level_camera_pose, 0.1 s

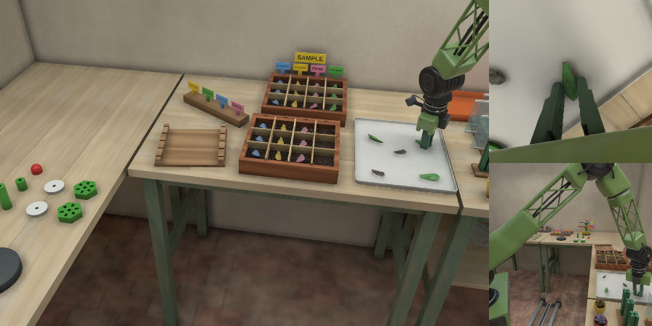R 559 827 1196, 8 99 10, 62 -13 78, 20. Base. Camera 831, 0 60 80, 100 -1 0
R640707549508599510562487578020 B500500500

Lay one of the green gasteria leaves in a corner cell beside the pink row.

R640703549508599510562487578018
